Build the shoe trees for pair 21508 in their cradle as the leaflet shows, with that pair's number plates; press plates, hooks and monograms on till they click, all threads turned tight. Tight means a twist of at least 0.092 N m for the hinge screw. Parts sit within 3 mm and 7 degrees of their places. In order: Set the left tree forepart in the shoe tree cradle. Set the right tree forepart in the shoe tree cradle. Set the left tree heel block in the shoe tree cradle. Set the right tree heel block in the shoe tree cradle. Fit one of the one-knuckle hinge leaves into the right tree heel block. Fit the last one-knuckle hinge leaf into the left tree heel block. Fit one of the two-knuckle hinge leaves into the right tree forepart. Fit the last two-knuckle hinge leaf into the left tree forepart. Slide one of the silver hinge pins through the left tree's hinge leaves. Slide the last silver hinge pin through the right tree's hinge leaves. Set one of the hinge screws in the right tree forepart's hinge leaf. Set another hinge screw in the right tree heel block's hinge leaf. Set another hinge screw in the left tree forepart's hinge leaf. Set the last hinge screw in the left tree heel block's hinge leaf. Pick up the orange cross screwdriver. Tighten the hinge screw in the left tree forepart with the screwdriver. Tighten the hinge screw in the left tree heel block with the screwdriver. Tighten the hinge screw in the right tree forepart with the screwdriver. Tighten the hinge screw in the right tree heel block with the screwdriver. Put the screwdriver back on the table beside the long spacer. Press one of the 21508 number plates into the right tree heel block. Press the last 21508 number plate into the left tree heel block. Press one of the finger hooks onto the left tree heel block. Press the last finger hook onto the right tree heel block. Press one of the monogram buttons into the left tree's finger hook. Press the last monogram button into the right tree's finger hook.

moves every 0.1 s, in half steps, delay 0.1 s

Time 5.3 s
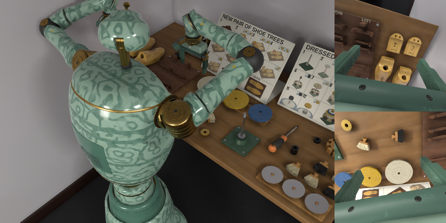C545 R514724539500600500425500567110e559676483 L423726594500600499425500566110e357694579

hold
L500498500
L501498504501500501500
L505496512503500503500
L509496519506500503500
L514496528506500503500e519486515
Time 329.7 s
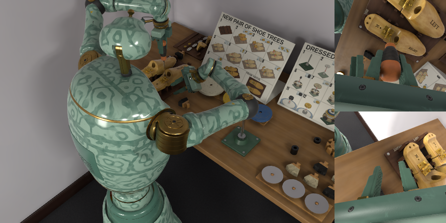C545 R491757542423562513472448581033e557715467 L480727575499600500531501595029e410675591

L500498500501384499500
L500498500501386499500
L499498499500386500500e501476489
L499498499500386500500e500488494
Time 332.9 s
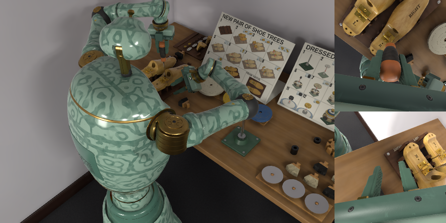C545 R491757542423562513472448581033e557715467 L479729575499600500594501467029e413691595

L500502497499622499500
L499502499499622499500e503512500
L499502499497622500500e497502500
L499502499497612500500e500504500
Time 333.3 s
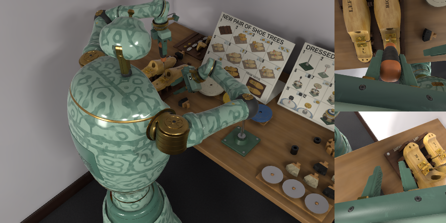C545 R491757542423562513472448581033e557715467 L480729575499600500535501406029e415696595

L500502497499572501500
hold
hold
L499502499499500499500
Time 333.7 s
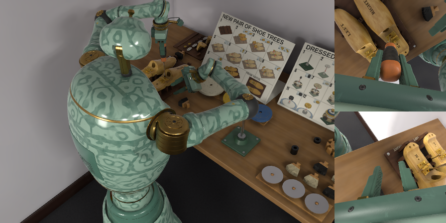C545 R491757542423562513472448581033e557715467 L480729575499600501493501400029e415696595

L499502499
hold
hold
L499494499499484501500
L499488499499464501500
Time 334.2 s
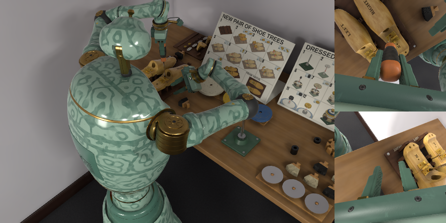C545 R491757542423562513472448581033e557715467 L480729575499600501492500400029e415697595

L500488497500430500500
L500492497500402500500
L499496499500388500500
L499498499500384500500
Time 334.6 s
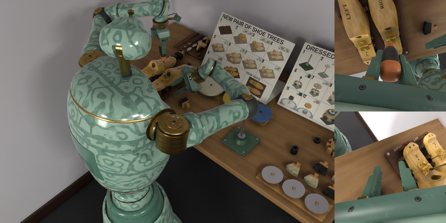C545 R491757542423562513472448581033e557715467 L480728575499600500539500408029e414692595

L499498499501384501500
L499498499501386501500
L500498500500386500500
L500498500500386500500
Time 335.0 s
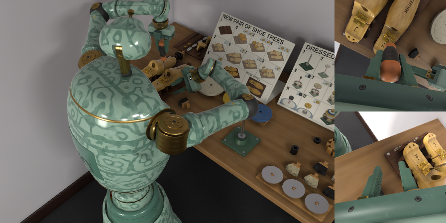C545 R491757542423562513472448581033e557715467 L479728575499600500595501468029e412686594

L500498500501384501500
L499498499501384501500
L500498497500386500500
L499498499500384500500
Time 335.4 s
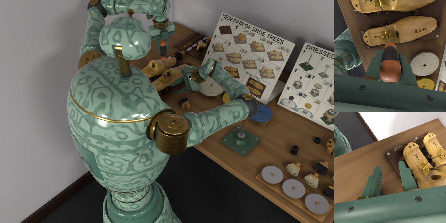C545 R491757542423562513472448581033e557715467 L480728575499600500587501549029e411680592

L500498500500384500500
L500498500501386501500
L499498499501384501500
L499498499501384499500e495460483
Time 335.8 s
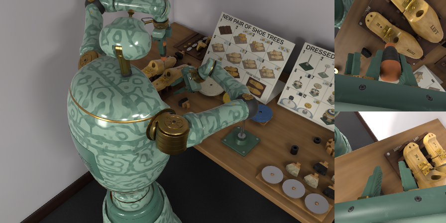C545 R491757542423562513472448581033e557715467 L480728575499600500521501598029e410674590

L500498500501386499500
L500496500500386500500e501470486
L499498499500386500500e499486493
L500498500500384500500e499496499
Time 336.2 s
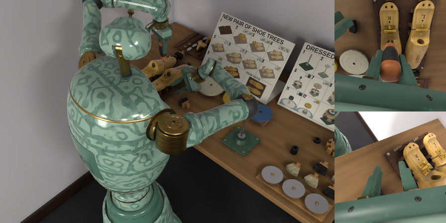C545 R491757542423562513472448581033e557715467 L480728575499600500441499580029e410667587

L500498500500384500500e500500500
L499500499500392500500e499496499
L499508499501432499500
L499512499501474499500
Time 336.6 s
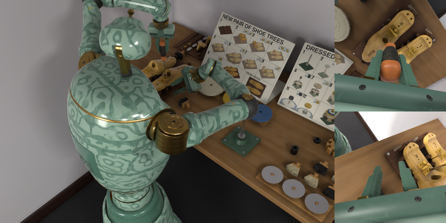C545 R491757542423562513472448581033e557715467 L480728575499600499401499511029e410666587

L499510499500496500500
hold
hold
L500502500500548500500
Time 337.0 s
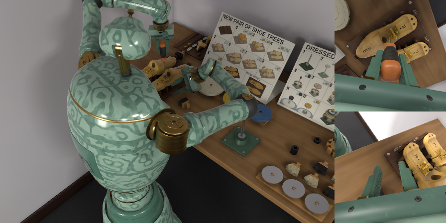C545 R491757542423562513472448581033e557715467 L480729575499600500400499499029e410666587

L499502499500598500500
L499502499500620500500
L499502499500620500500
L500502500500622500500
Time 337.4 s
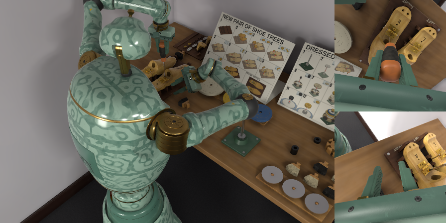C545 R491757542423562513472448581033e557715467 L480729575499600500414499551029e410670589

L500502500499622501500
L499502499499620501500
L499502499499622499500
L499502499499622499500
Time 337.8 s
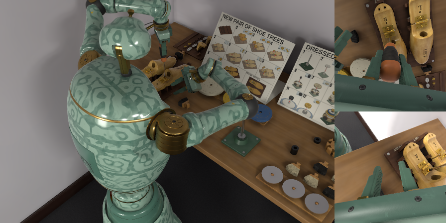C545 R491757542423562513472448581033e557715467 L480729575499600500483499599029e411677591

L499502499499622499500
L499502499500622500500
L499502499500622500500
L499502499499622499500
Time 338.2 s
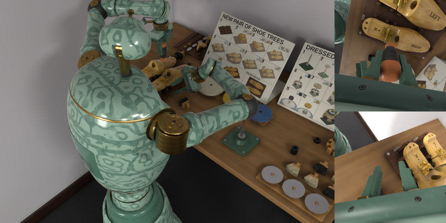C545 R491757542423562513472448581033e557715467 L480729575499600500565500576029e411683593

L499502499499622499500
L499502499499622499500
L499502499500622500500
L499502499500622500500
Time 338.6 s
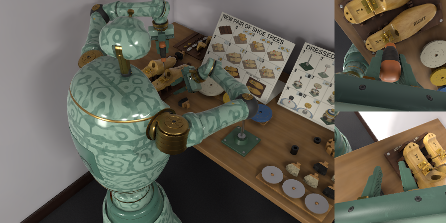C545 R491757542423562513472448581033e557715467 L479729575499600500600501499029e412689594

L499502499497622500500
L499502499497620500500
L499502499500622500500e507522502
L500502497500622500500e501510501
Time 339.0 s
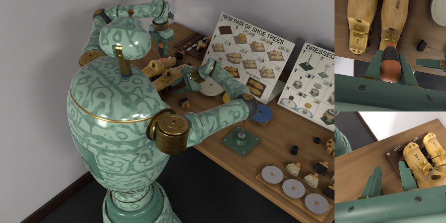C545 R491757542423562513472448581033e557715467 L480729575499600500564501423029e414695595

L499502499500614500500e500502500
L499502499499572501500
L499502499497528500500
hold
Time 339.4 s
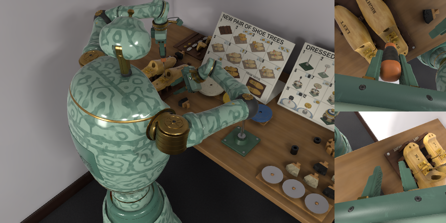C545 R491757542423562513472448581033e557715467 L480730575499600501495501400029e414696595

L499502499499502501500
hold
hold
hold
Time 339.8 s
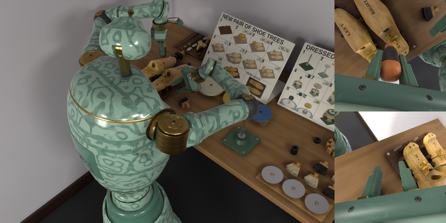C545 R491757542423562513472448581033e557715467 L480730575499600500493500400029e415696595

L499494499500486500500
L500486497500464500500
L500486497499432501500
L499494499500402500500
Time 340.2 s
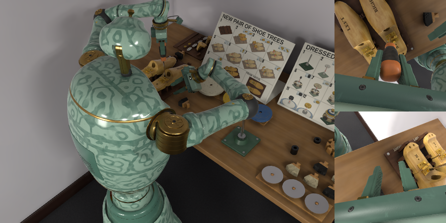C545 R491757542423562513472448581033e557715467 L480728575499600500511500401029e414695595

L497498500500388500500
L499498499500384500500
L500498497500384500500
L499498499501386501500
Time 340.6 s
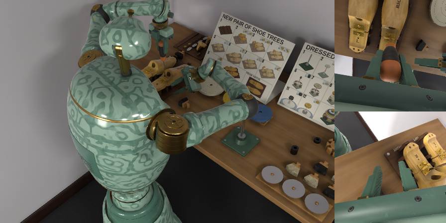C545 R491757542423562513472448581033e557715467 L479728575499600500580500440029e412688594

L499498499501386501500
L500498500500384500500
L500498500500384500500
L499498499500384500500
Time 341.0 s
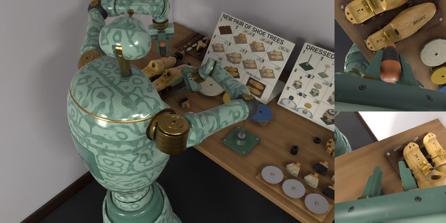C545 R491757542423562513472448581033e557715467 L479728575499600500598501520029e411683593

L500498497500386500500
L501498499501384501500
L500498500501384501500
L500498500500386500500e495462486
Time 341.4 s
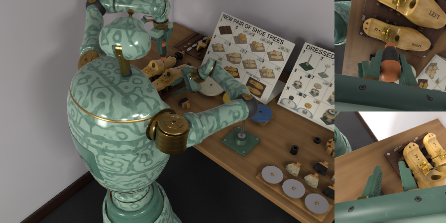C545 R491757542423562513472448581033e557715467 L480728575499600500550501587029e410677591

L499498499501384499500
L499496499501384499500
L499498499500384500500
L500498500500386500500
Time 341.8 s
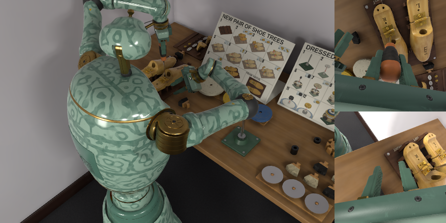C545 R491757542423562513472448581033e557715467 L480728575499600500468500595029e409669588

L500498500500384500500e499486493
L499498499500386500500e499502501
L499498499500386500500e500506503
L500500500500392500500
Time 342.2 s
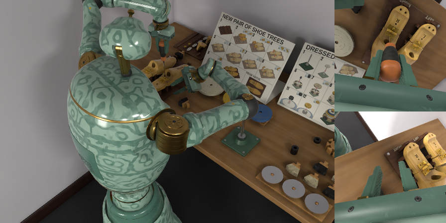C545 R491757542423562513472448581033e557715467 L480728575499600500408499539029e410666587

L500506500501432499500
L499512499501474499500
L499510499
hold
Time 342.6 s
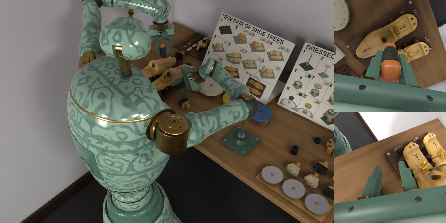C545 R491757542423562513472448581033e557715467 L480730575499600500400499499029e410665586

hold
hold
L499502499500548500500
L499502499500598500500
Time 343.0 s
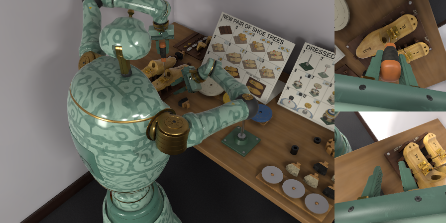C545 R491757542423562513472448581033e557715467 L480730575499600500400499502029e410665586

L499502499500618500500
L499502499499622501500
L499502499499622501500
L499502499497622500500
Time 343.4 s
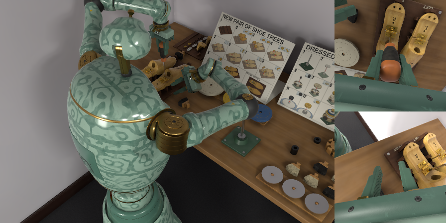C545 R491757542423562513472448581033e557715467 L480730575499600500435499576029e410672589

L499502499499622499500
L499502499499620499500
L499502499500620500500
L499502499500622500500
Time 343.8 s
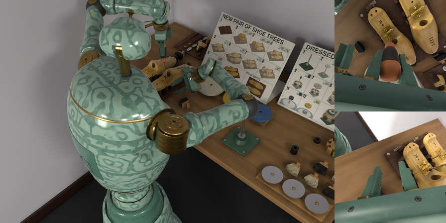C545 R491757542423562513472448581033e557715467 L479730575499600500516500599029e410678592

L499502499500622500500
L499502499497620500500
L499502499497622500500
L497502497499622499500
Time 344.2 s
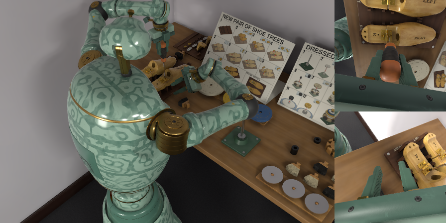C545 R491757542423562513472448581033e557715467 L480730575499600500586501551029e411684594

L497502497499620499500
L499502499499622501500
L499502499499622501500
L499502499497620500500
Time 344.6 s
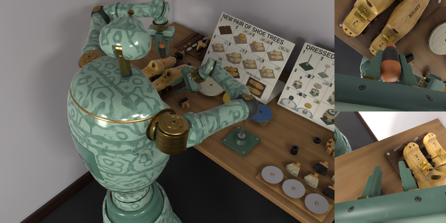C545 R491757542423562513472448581033e557715467 L480730575499600501594501466029e413690595

L497502497499620499500
L497502497499622499500
L500502497499620501500e504514502
L500502497499612501500
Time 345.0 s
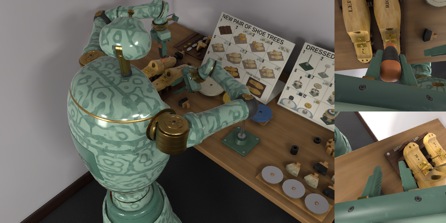C545 R491757542423562513472448581033e557715467 L479730575500600501535501406029e414697595

L499502499499574501500e503506500
hold
hold
hold
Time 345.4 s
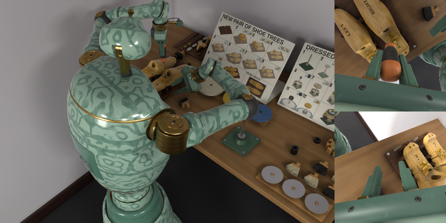C545 R491757542423562513472448581033e557715467 L479730575499600501492501400029e415698595

hold
L499494499499484501500
L499486499499464501500
L497486497500432500500
L499492496500402500500
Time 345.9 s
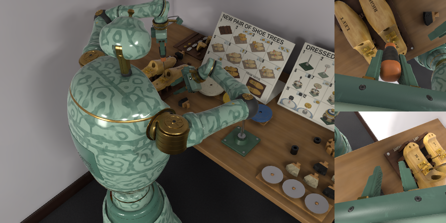C545 R491757542423562513472448581033e557715467 L479728575499600500510500401029e415696595

L500498497500386500500
L500498500500386500500
L500498500500384500500
L499498499500384500500
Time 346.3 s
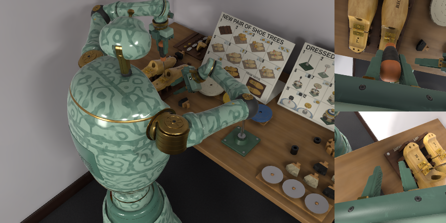C545 R491757542423562513472448581033e557715467 L479728575499600500580500440029e413689595

L499498499501386501500
L500498500501384501500
L500498500500384500500
L499498499500386500500
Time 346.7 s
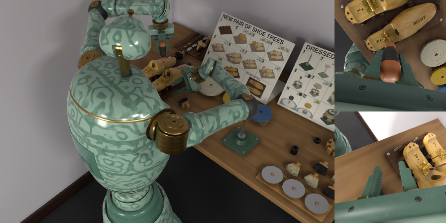C545 R491757542423562513472448581033e557715467 L479728575499600500598501520029e411683593

L499498499501386501500
L501498499501384501500
L501498499500384500500
L499498499500384500500
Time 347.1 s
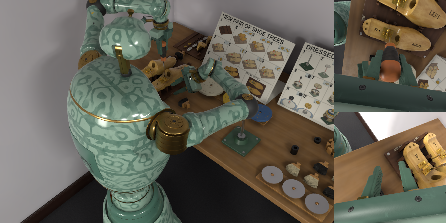C545 R491757542423562513472448581033e557715467 L480728575499600500550501587029e410678592

L497498500500386500500
L500498500501386499500
L500498500501386499500
L499498499500384500500
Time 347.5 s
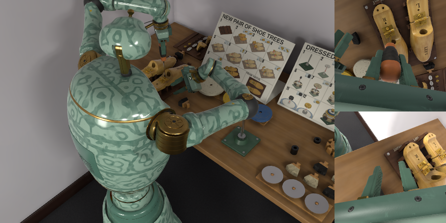C545 R491757542423562513472448581033e557715467 L480728575499600500469500595029e410672590

L499496499500384500500
L500498500500384500500e501478489
L500498500500384500500e502492496
L499500499500392500500e500506503
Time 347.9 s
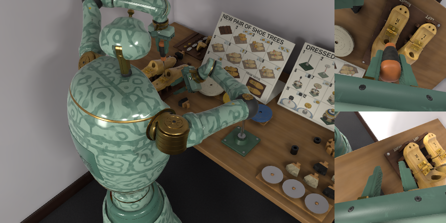C545 R491757542423562513472448581033e557715467 L480728575499600500408499539029e409666587

L499506499500432500500
L499514499500474500500
hold
L499504499500500500500
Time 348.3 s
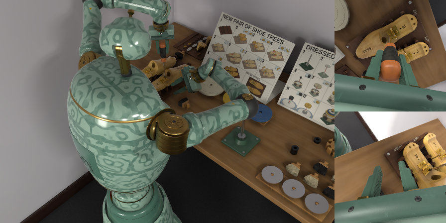C545 R491757542423562513472448581033e557715467 L480730575499600500400499499029e410667587

hold
hold
L499502499500548500500
L499502499500598500500
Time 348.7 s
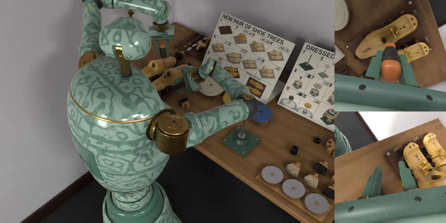C545 R491757542423562513472448581033e557715467 L480730575499600500400499502029e410667587

L499502499500620500500
L499502499499620501500
L499502499499620501500
L499502499499616501500
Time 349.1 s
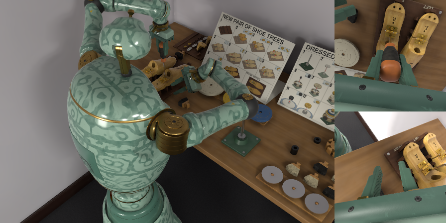C545 R491757542423562513472448581033e557715467 L480730575499600500435499576029e410673590

L499502499500594500500
L499502499500570500500
L499502499500556500500
L499502499499554501500
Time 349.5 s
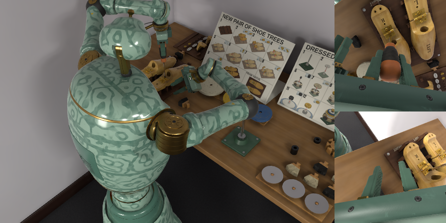C545 R491757542423562513472448581033e557715467 L479730575499600500492499600029e410678592

L499502499499554501500
L499502499499554501500
L497502497500554500500
L497502497500554500500
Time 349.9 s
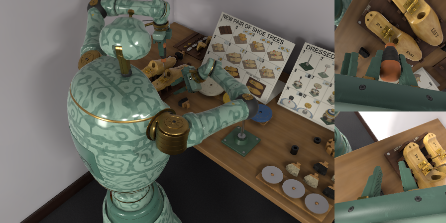C545 R491757542423562513472448581033e557715467 L479730575499600500531500595029e411681593

L499502499499554501500
L499502499499554501500
L500502497499554501500
L497502497497554500500
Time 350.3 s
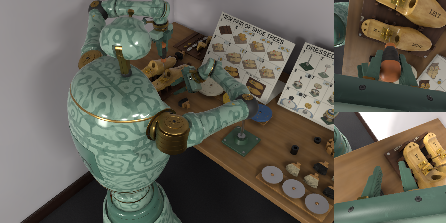C545 R491757542423562513472448581033e557715467 L479730575499600501564500577029e411684593

L497502497497554500500
L497502497497554500500
L500502497499554501500
L500502497499554501500
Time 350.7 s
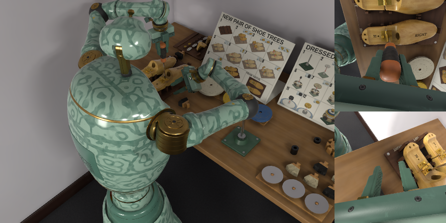C545 R491757542423562513472448581033e557715467 L479730575500600501588500547029e411686594

L497502497499556501500
L497502497497554500500
L497502497497540500500
L499498499500482500500
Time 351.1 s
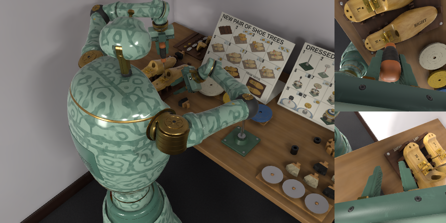C545 R491757542423562513472448581033e557715467 L479730575500600501599500512029e412689594

hold
hold
hold
hold
L500496500
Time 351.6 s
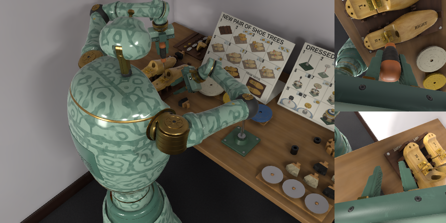C545 R491757542423562513472448581033e557715467 L479730575500600501597500523029e412688594

L499494499
L500492497
L500490497
hold
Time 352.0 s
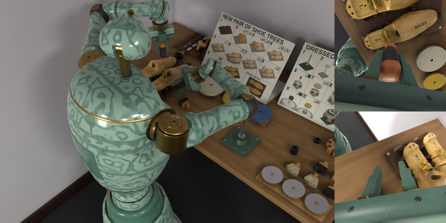C545 R491757542423562513472448581033e557715467 L479729575499600501597500523029e412688594

hold
hold
L500492500
L499484499500496500500
L499486499500482500500
